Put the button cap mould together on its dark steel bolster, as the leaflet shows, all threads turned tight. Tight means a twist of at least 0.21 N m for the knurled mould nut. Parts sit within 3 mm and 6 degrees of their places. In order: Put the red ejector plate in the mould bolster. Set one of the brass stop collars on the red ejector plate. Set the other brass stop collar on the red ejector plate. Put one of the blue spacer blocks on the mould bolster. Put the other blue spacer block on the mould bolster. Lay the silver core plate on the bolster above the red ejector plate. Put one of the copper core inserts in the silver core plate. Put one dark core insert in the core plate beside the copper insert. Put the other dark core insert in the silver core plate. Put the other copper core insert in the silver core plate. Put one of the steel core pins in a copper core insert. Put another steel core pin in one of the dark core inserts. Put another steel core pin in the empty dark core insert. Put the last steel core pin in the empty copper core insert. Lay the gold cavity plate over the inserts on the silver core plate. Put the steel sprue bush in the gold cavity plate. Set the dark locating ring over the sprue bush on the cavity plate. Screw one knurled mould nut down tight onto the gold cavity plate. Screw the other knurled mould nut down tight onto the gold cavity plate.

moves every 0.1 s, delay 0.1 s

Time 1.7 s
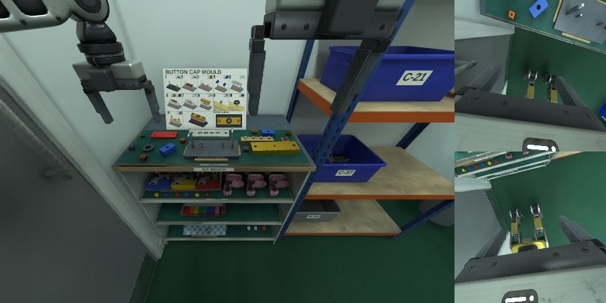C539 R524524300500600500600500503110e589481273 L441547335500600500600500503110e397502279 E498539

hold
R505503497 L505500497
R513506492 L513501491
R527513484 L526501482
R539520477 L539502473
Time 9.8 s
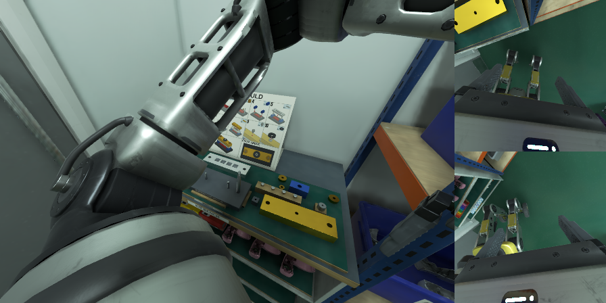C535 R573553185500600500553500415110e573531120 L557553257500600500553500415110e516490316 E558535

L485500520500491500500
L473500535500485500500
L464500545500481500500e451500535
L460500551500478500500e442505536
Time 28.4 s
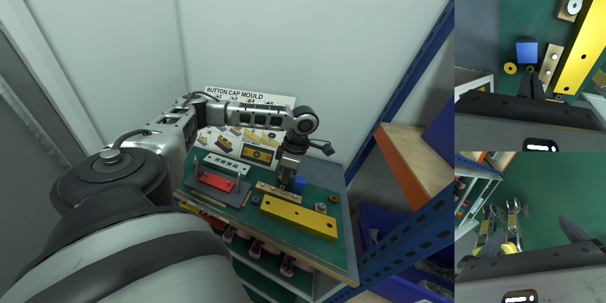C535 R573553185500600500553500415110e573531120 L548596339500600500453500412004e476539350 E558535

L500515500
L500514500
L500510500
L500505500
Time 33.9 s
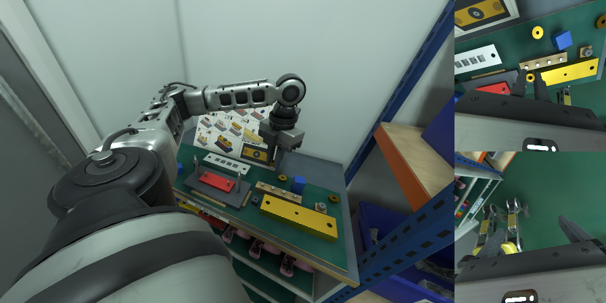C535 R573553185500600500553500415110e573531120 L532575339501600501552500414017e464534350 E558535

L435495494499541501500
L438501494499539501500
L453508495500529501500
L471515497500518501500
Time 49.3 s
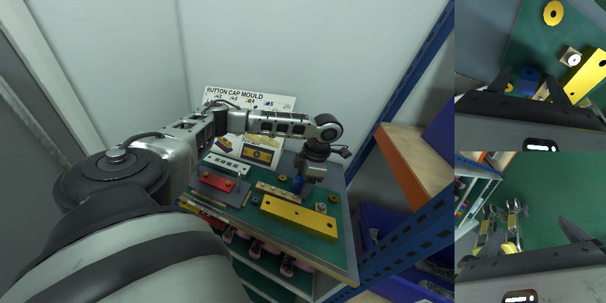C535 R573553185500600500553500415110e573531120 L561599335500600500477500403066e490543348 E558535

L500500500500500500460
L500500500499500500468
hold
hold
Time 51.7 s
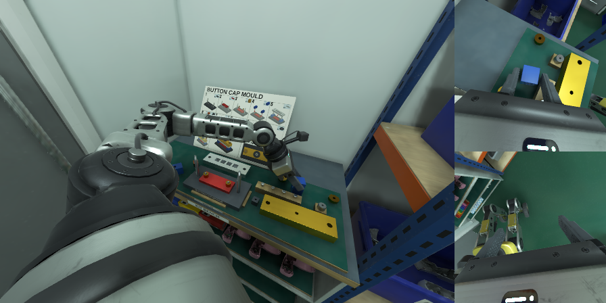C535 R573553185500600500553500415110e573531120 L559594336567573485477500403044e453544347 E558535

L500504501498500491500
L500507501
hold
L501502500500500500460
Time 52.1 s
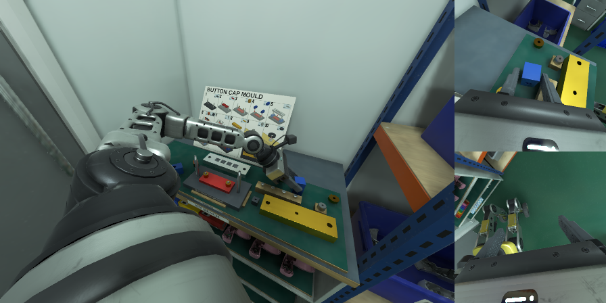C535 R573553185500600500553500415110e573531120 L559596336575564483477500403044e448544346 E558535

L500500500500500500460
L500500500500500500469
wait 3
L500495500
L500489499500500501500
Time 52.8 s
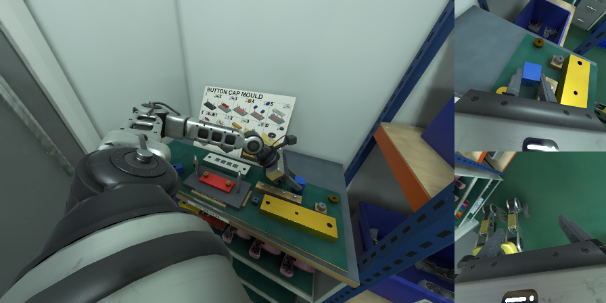C535 R573553185500600500553500415110e573531120 L559596336575564483477500403032e448544346 E558535

L502484500505504504500
L502486500510508508500
L504492499517513514500e523500507
L504499500522517518500e533499509
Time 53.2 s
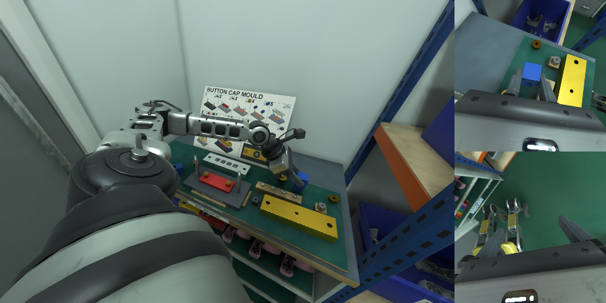C535 R573553185500600500553500415110e573531120 L560591336567572484469508405032e450543346 E558535

L504502500524519520500e541500508
L504502500524519520500
L504502500525519520500
L503504500525519521500
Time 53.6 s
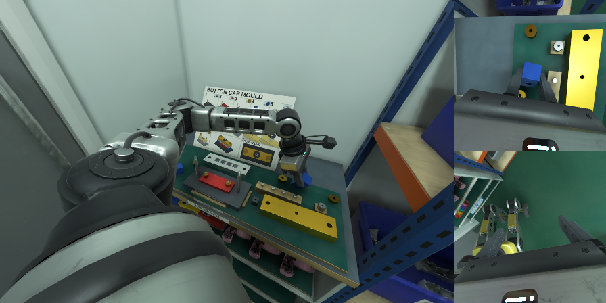C535 R573553185500600500553500415110e573531120 L562591336540592499439525425032e466543350 E558535

L503503500524519521500
L502503500524519520500
L502503500524520520500
L502504501525519520500e541493490
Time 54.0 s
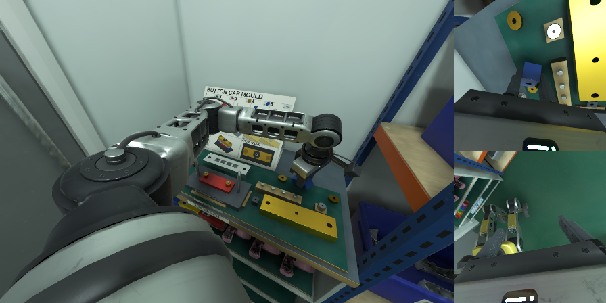C535 R573553185500600500553500415110e573531120 L563593336514595526414525456032e486542349 E558535

L502504501525519520500e539493488
L502503501523518519500e535495487
L502502501519515516500
L501503500514511512500
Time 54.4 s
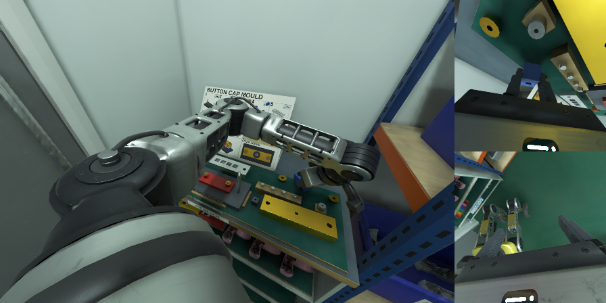C535 R573553185500600500553500415110e573531120 L564595336499583557401507488032e502540344 E558535

L500508500507506506500
L500514500
L500514500500500500500
L500510500
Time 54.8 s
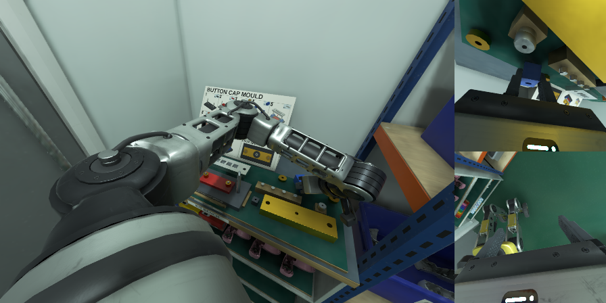C535 R573553185500600500553500415110e573531120 L564599337498577564400500496032e507541341 E558535

L499507499
L499504500
L500502500
hold
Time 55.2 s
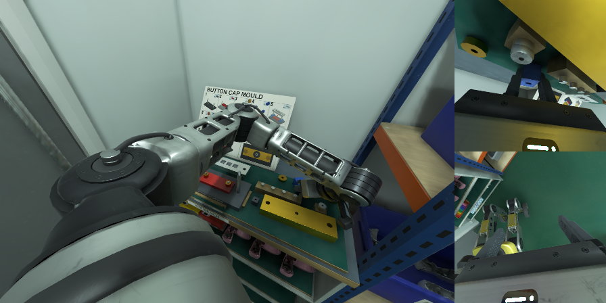C535 R573553185500600500553500415110e573531120 L564602336498577564400500496032e507542341 E558535

hold
L500500500500500500512
hold
hold
hold
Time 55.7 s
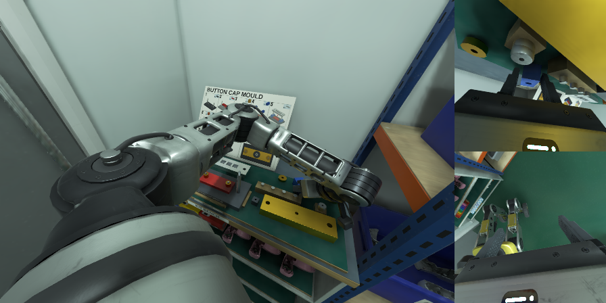C535 R573553185500600500553500415110e573531120 L564602337498577564400500496044e507543341 E558535

L500496500
L500489500
L500482500
L500479500e500486501
L500483500499496499500e501480501
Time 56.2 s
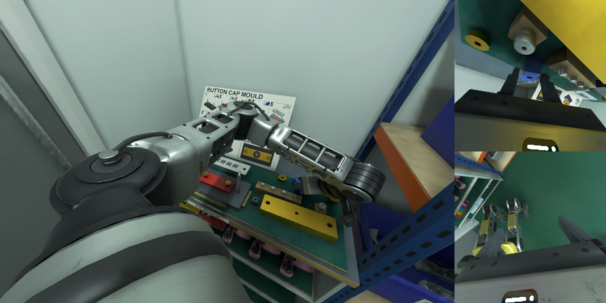C535 R573553185500600500553500415110e573531120 L564597337498577564400500496044e507541341 E558535

L500491500496490496500e501487500
L500498501493481493500e502492500
L500500502490473490500e501495500
L500500501489468488528
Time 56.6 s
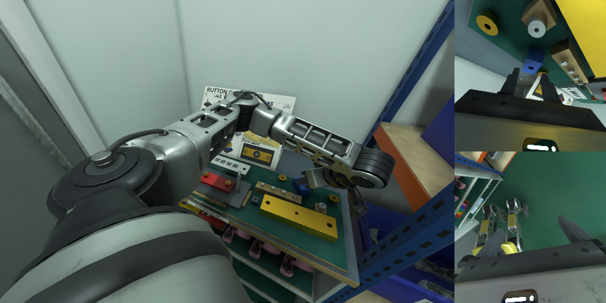C535 R573553185500600500553500415110e573531120 L564593337493580559402505481044e507535342 E558535

L499500501489467487500
L499500502488467487500
L500499502488467487500e490504505
L500500502488467488500
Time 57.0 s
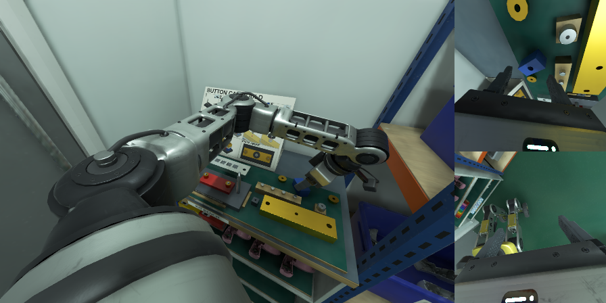C535 R573554185500600500553500415110e573531120 L564593337485591539424514436072e505537343 E558535

L501499502489467488500
L500500502489466487500
L500500502488466487500
L500500501489471489500e479502507
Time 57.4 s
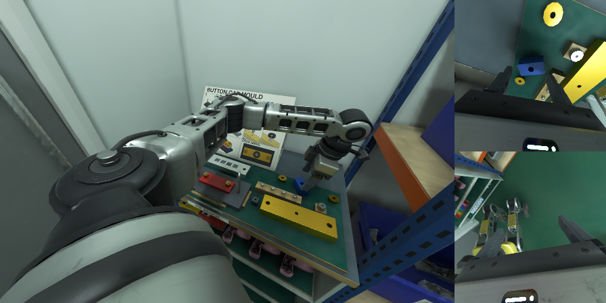C535 R573553185500600500553500415110e573531120 L564592338489598515468511406072e499539345 E558535

L500500501492478491500
L500499500495486494500
L500500500498494498500
hold
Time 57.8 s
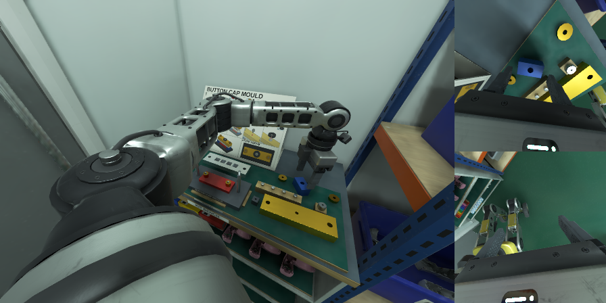C535 R573553185500600500553500415110e573530120 L564592338500600500502500400072e492539347 E558535

L500500500
hold
L500504500500500500500
L500512500500499500500
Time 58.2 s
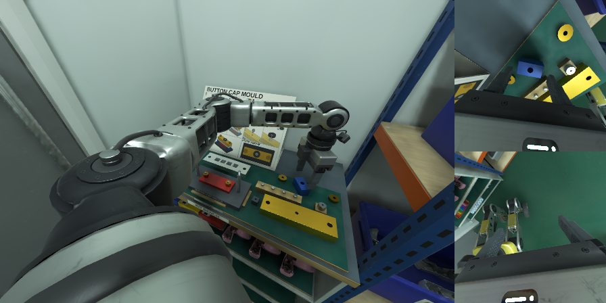C535 R573553185500600500553500415110e573530120 L564592339500600500503500400072e492540347 E558535

L500518500
L500518500
L500514500
L500509500
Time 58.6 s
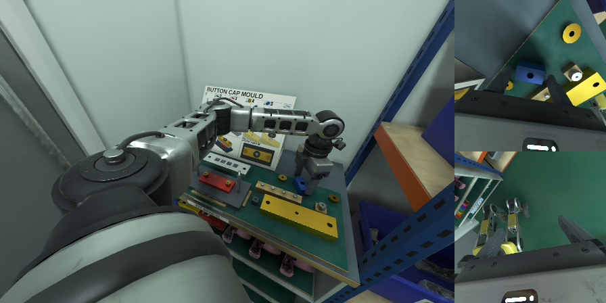C535 R573553185500600500553500415110e573530120 L564599338500600500504500400072e492542347 E558535

L500506500
hold
hold
L500499500500500500460
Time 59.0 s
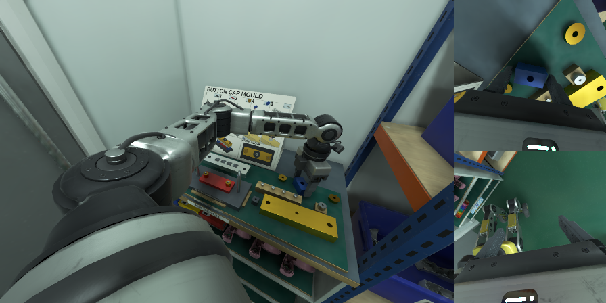C535 R573553185500600500553500415110e573530120 L564601339500600500504500400072e492543347 E558535

L500499500500500500460
L500500500500500500460
L500500500500500500490
L500500500500500500490
L500500500500500500490
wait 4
L500489500
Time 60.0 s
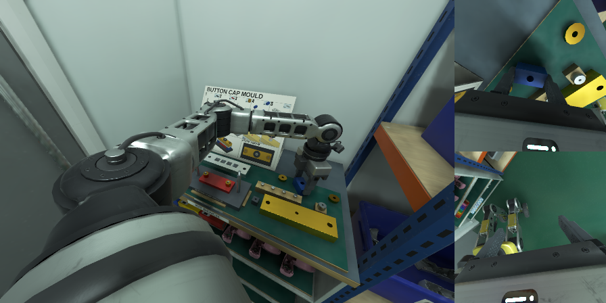C535 R573553185500600500553500415110e573530120 L564601339500600500504500400058e492543347 E558535

L499475500
L498457499
L493446499500502500500
L479444497500506500500
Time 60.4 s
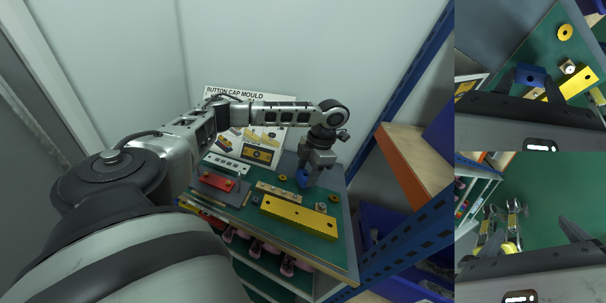C535 R573553185500600500553500415110e573530120 L563588338500600500504500400058e492540347 E558535

L464451495500510500500e470479506
L451467494500514500500
L442483493500517500500
L437494492499518501500
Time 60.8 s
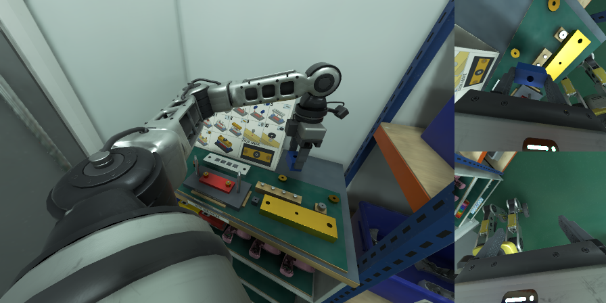C535 R573553185500600500553500415110e573531120 L546570336501600501487501401058e480532350 E558535

L436498492499518501500
L437500492500518501500
L441501492500517501500
L455504494499512501500
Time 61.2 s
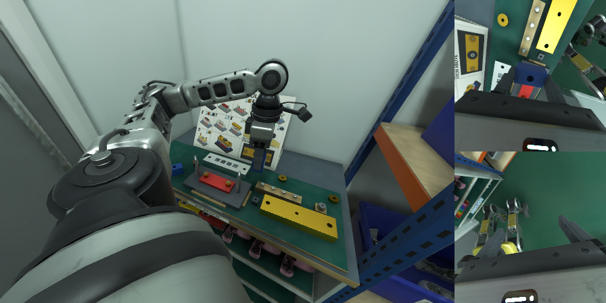C535 R573553185500600500553500415110e573531120 L519569333501600501462501408058e454533348 E558535

L472506496499508501500
L487505498
hold
L500500500500500500500
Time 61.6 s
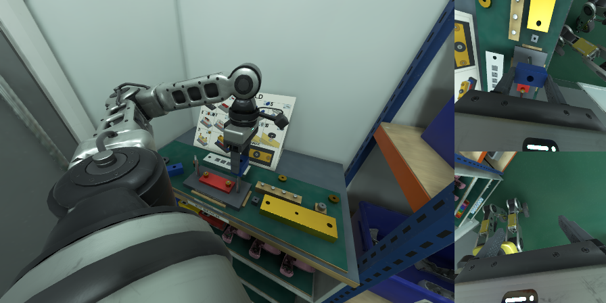C535 R573553185500600500553500415110e573531120 L509571332500600500453500412058e440533343 E558535

hold
L500500500
L500501500
L500503501
L500504501
L500504500
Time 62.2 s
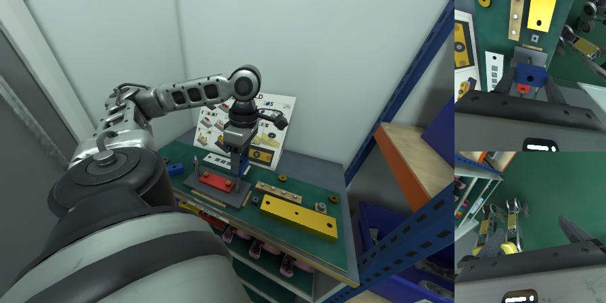C535 R573553185500600500553500415110e573531120 L509572332500600500453500412058e439533343 E558535

L500505499
L500508500
L500517500
L500526500
